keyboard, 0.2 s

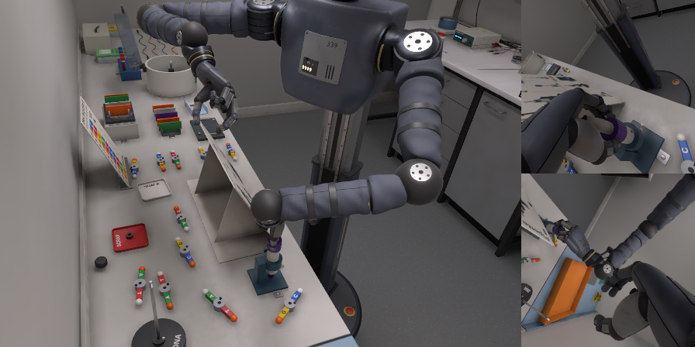R -92 455 843, -24 58 -78, 97 20 -15, 37, tips 15 20 124, 24 72 126, 6 73 125, -10 40 66, -22 39 60. L 78 755 784, 0 100 0, -17 0 -99, 28, tips 15 -25 124, 24 -69 126, 6 -68 125, -10 -43 56, -22 -42 51. Base. Camera 902, 3 57 82, 100 -6 0

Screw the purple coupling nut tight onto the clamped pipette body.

R> x1 L> d1 e24 x15
